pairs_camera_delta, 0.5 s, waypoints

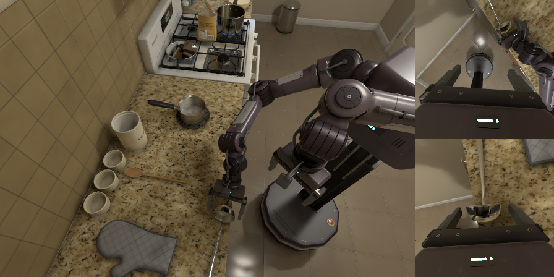R 63 280 844, -16 92 37, -96 -23 16, 110. L 215 119 584, 0 56 83, -58 -67 46, 110. Camera 1822, 0 -56 -83

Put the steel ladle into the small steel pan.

R: position x=-1 y=+10 z=+6 rotation rx=-0.1 ry=+0.0 rz=+0.2 grip=-12 | L: position x=+0 y=+0 z=+0 rotation rx=+0.0 ry=+0.0 rz=-0.1
